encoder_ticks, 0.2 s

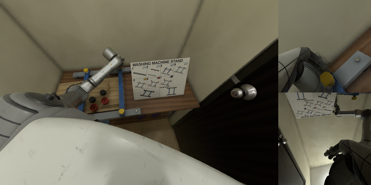R joints -58 13 -19 93 -10 101 -120, 81 -290 192, 44 -35 82, 52 85 9, 104, tips 9 -10 133, 25 112 135, 7 113 135, -11 113 131. L joints 20 37 -17 88 17 -69 42, 674 450 83, -1 0 -100, -93 -35 0, 32, tips 15 -26 134, 26 -74 136, 7 -75 135, -10 -43 71. Torso joints 856. Base. Camera 115 27 719, 49 20 -85, 38 -93 0
1384,2191,1837,3112,1931,3194,680,104,9,-10,133,25,112,135,7,113,135,-11,113,131,2278,2469,1856,3052,2243,1265,2528,32,15,-26,134,26,-74,136,7,-75,135,-10,-43,71,856,0,0,2048

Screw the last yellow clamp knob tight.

1384,2191,1837,3112,1931,3194,680,104,9,-10,133,25,112,135,7,113,135,-11,113,131,2277,2476,1854,3052,2260,1276,2506,17,15,-30,133,25,-71,135,7,-73,134,-10,-43,71,855,0,0,2048
